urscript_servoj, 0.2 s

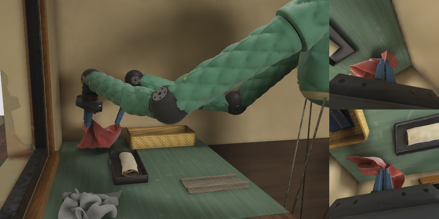R joints 42 7 -38 78 31 -85 -4, 928 36 151, 30 24 -92, -64 77 -1, 2. L joints 53 17 -44 64 42 -83 -66, 1018 141 152, 24 -10 -97, 97 -7 25, 2. Torso joints 824. Base. Camera 141 1219 467, 41 -89 -18, -91 -42 1
servoj([0.7294, 0.1242, -0.6552, 1.3582, 0.5327, -1.4776, -0.0623]) # right
rq_move(251) # right
servoj([0.9234, 0.2941, -0.7718, 1.1098, 0.7291, -1.4444, -1.1572]) # left
rq_move(250) # left
set_torso([0.824])
set_base([0.000, 0.000, 0.0000])

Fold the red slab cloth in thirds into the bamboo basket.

servoj([0.7224, 0.1378, -0.6417, 1.4442, 0.5463, -1.5291, -0.0384]) # right
rq_move(247) # right
servoj([0.9335, 0.3179, -0.7669, 1.1764, 0.7422, -1.4863, -1.1679]) # left
rq_move(247) # left
set_base([0.000, 0.000, -0.0004])
